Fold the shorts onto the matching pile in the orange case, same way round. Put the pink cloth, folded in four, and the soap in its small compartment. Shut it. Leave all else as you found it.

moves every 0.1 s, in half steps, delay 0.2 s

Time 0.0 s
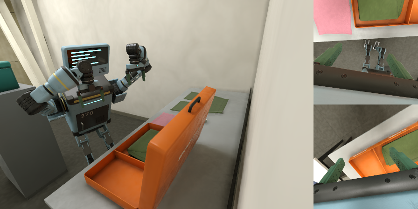C523 R399580462500600500575500566110e338561429 L460565511500600500425500434110e470547577

hold
E510502
E534508
E567517
E598525
E619530
E623531
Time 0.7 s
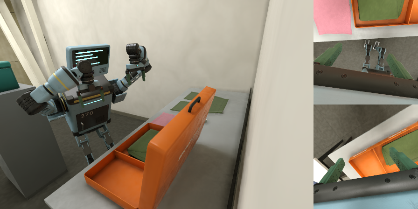C523 R399580462500600499575500566110e338561429 L460565511500600500425500434110e470547577

E611528
E583521
E548512
hold
hold
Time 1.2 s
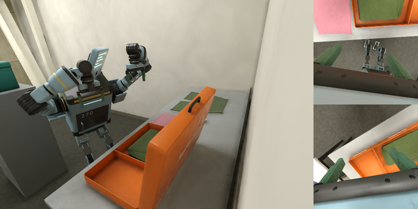C523 R399580462500600499575500566110e338561429 L460565511500600499425500434110e470547577

hold
hold
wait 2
R498508490500504500496e485496496 L490512496500504500496
R495516479500508500490e473490494 L479526491500508500490
R491522470500510500500e465490490 L470536487500510500500
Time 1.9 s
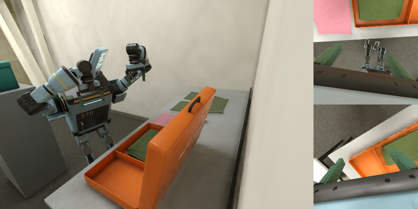C523 R399580462500600499575500566108e337561429 L460565511500600499425500434110e470547577

R489526464500512500493e463492490 L462544484500512500493
R488530458500514500500e457490491 L458552481500514500500
R487534451500516500491e457496489 L453558478500516500491
R486538447500518500500 L449562478500518502500
R486540445500518500492 L447564477500518502492
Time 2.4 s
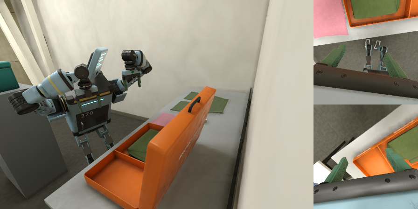C523 R396587452500600499582500557086e327559427 L451577506500600500418500443086e472550574

R485542443500518500500 L445568475500520500500
R485542443500518500491 L443568475500520500491
R486542445500520500500 L445568477500518500500e498510461
R486542445500520500493 L447566477500518502493e494508459
R486538449500518500500 L449562478500518502500
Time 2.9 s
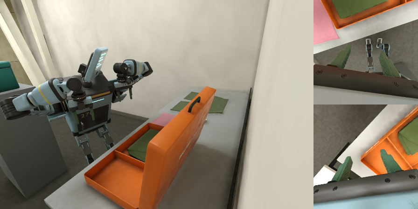C523 R392599437500600500591500541067e319566422 L435595500501600500409500459067e472554564

R487536451500516500494 L450558480500518500494
R489532456500514500500 L456552481500516500500
R490528462500512500496 L462546484500512502496
R491522468498510500500 L470538487500510502500
R494518475498508500500e488504498 L477530490500508500500
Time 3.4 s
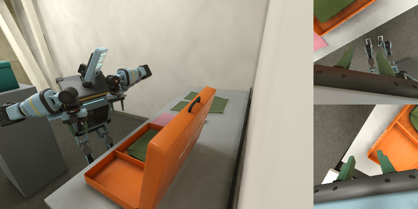C523 R389609423500600501596500526050e313572419 L422611494500600500403500474050e471558552

R496510487500506500500 L487516494
L496504499500502500500
L500500500
hold
hold
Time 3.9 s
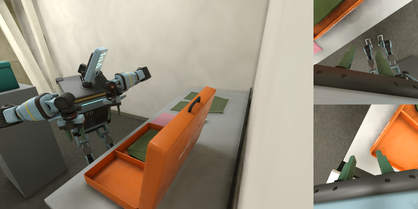C523 R388612419500600500598500521050e312573419 L418617492500600500402500479050e470559548

B500501500
B501503501
R502500500 B502505503
B503506504
B503508505
B504510505
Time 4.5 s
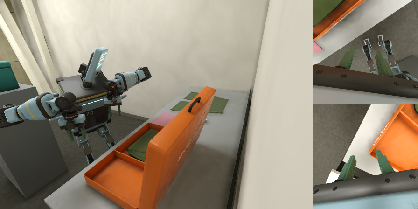C523 R390612420500600500598500522050e315573419 L420617493500600500402500478050e472559550

B505512506
B506514507
B506515509
B506517510
B507519510
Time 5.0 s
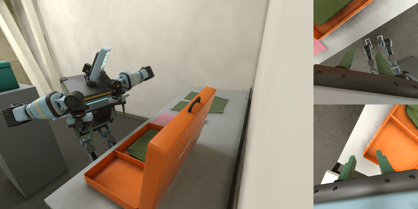C523 R400612423500600500597500524050e325573421 L428617497500600500403500476050e479559556

B508520511
B509522512
B509523513
B510525513
B510526514
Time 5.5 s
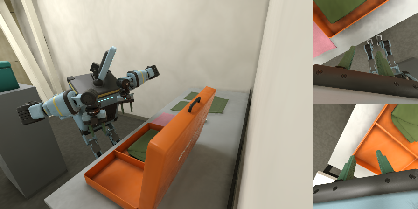C523 R416612430500600500596500528050e343573425 L441617505500600500404500472050e490559566

B511528515
B511530516
B512531516
B512532517
B513532518
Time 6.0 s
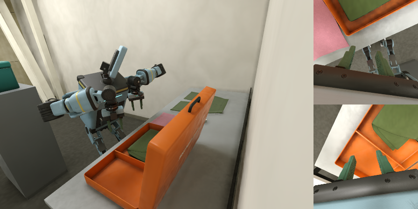C523 R439612440500600500594500534050e366573431 L459617517500600500406500466050e505559581

B513534519
B513535519
B514536519
B514537520
L500500500 B514538521
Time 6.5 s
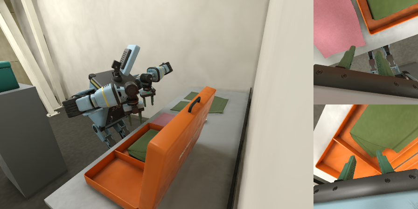C523 R465612454500600500592500540050e394573440 L480617532500600500408500460050e522559600

B515538521
B515539521
B515539521
B515539521
B515540522
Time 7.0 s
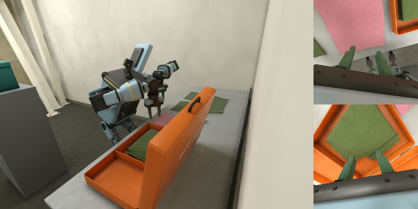C523 R494612473500600500588500547050e424573453 L503617551500600500412500453050e539559622

B515541522
B516541522
B516540522
B515540522
B515540521
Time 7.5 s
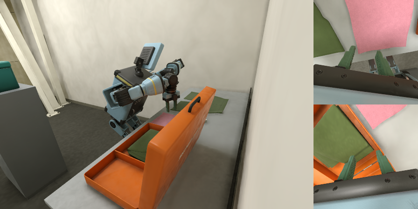C523 R523612495500600500584500555050e455573469 L525617574500600500416500445050e554559647

B515540521
B515540522
B515539522
B515539521
B515539520
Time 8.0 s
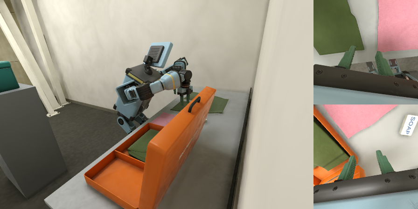C523 R549612519500600500579500561050e483573487 L544617598500600500421500439050e568559673

B515538520
B514537521
B514537520
B514536519
B513534519
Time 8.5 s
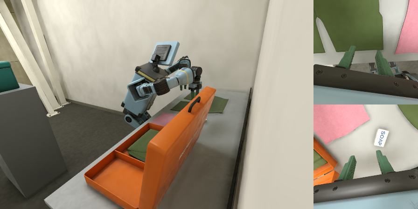C523 R572612543500600500574500568050e509573507 L561617622500600500426500432050e579559699

B513534519
B513533518
B512531517
B511530516
B511529515
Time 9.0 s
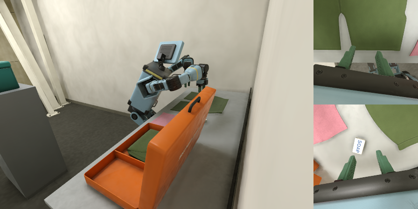C523 R591612567500600500569500573050e531573525 L575617644500600500431500427050e586559722

B511527515
B510526515
B510525514
B509523512
B508522511
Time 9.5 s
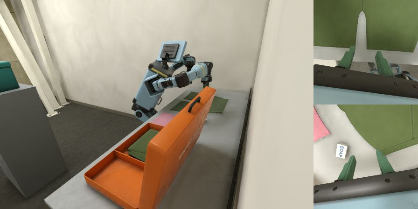C523 R606612587500600500564500577050e547573542 L585617663500600500436500423050e591559741

B508520511
B508518510
B507517509
B506515508
B505513507
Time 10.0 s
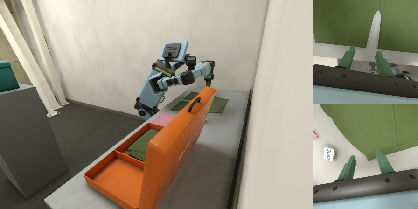C523 R615612602500600500561500579050e558573554 L591617678500600500439500421050e595559755

B504512506
B504510506
B503507505
B502506503
B502504502
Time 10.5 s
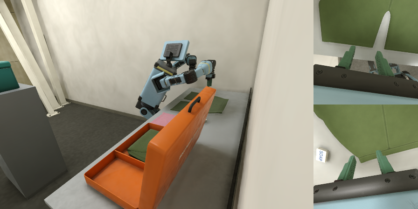C523 R620612612500600500559500581050e564573561 L594617686500600500441500419050e596559763

hold
B500501500
B500501500
B501502501
B501503502
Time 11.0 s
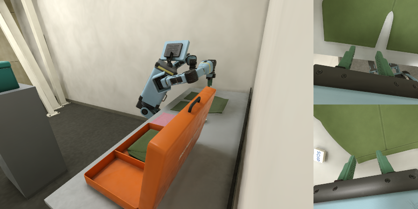C523 R622612613500600500559500581050e565573563 L595617688500600500441500419050e596559765

B501503502
B502504502
B502505502
B502506503
B502506504
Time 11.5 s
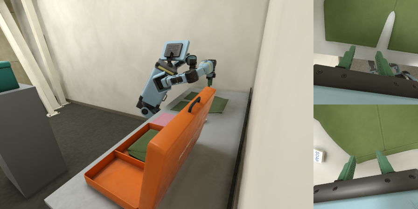C523 R623612616500600500558500581050e567573565 L596617690500600500442500419050e597559767

B503507504
B503507504
B503508504
B504509505
B504509505
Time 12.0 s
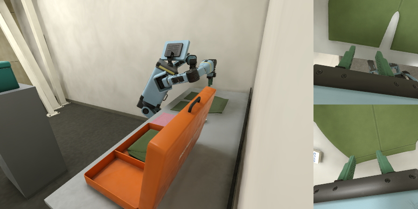C523 R626612621500600500557500582050e571573570 L598617695500600500443500418050e597559772

B504509505
B504510505
B504510505
B503510505
B503510506
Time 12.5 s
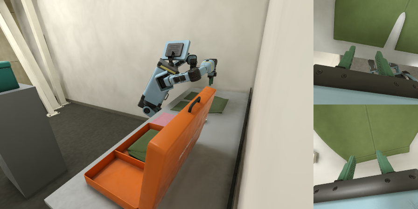C523 R630612629500600500555500583050e576573576 L600617702500600500445500417050e598559779

B504510506
B504509505
B504509505
B504509505
B504509505
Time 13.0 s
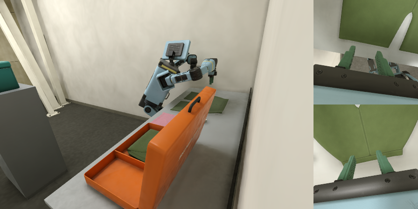C523 R634612637500600500554500584050e581573583 L603617709500600500446500416050e599559786

B503509505
B503508504
B503507504
B503507504
B502506503
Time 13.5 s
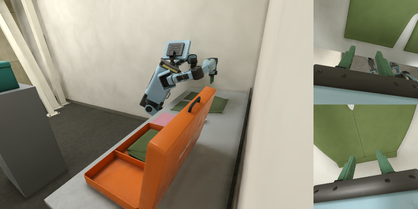C523 R637612644500600500552500585050e585573589 L605617716500600500448500415050e600559793

B502506503
B502505503
B502504502
B501503501
B501502501
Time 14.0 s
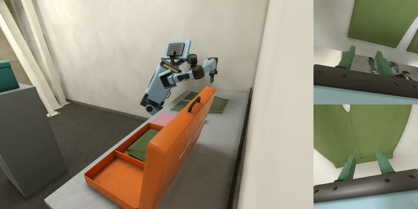C523 R639612648500600500551500586050e588573592 L606617720500600500449500414050e600559797

hold
B500501501
hold
hold
hold
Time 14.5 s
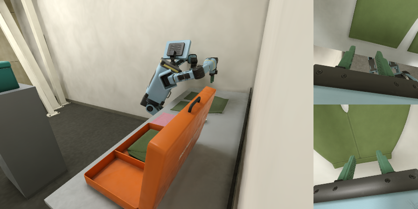C523 R640612649500600500551500586050e588573593 L606617721500600500449500414050e600559798

hold
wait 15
E496501
E480505
E454512
E423520
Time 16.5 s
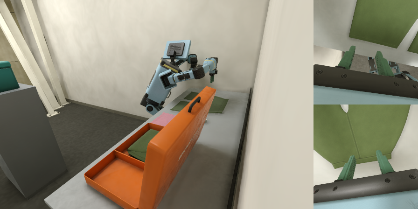C523 R639612650500600500551500586050e588573593 L606617721500600500449500414050e600559797

E394528
E369534
E352538
E343540
E342541
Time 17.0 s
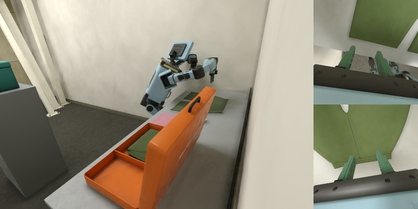C523 R639612650500600500551500586050e588573593 L606617721500600500449500414050e600559798

E350539
E366535
E390528
E420520
E453512
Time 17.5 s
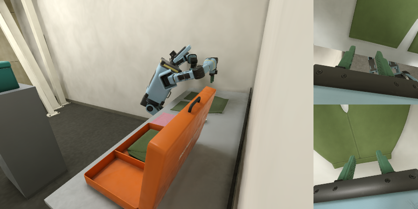C523 R639612650500600500551500586050e588573593 L606617721500600500449500414050e600559797

hold
hold
hold
hold
hold
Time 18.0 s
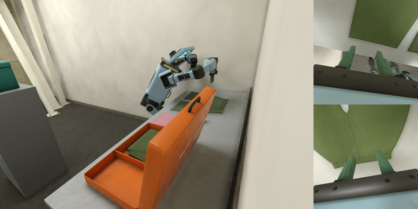C523 R639612650500600500551500586050e588573593 L606617721500600500449500414050e600559798

hold
B500500501
B497496511
B492490528
B488484544
B486480552
B487480551
B490485541
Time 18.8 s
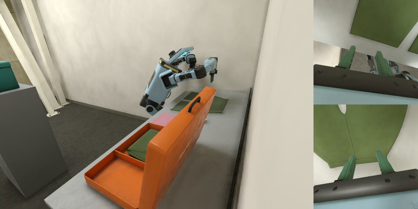C523 R641612658500600500542500591050e597573597 L600617726500600500458500409050e584559801

B494492523
hold
hold
hold
hold
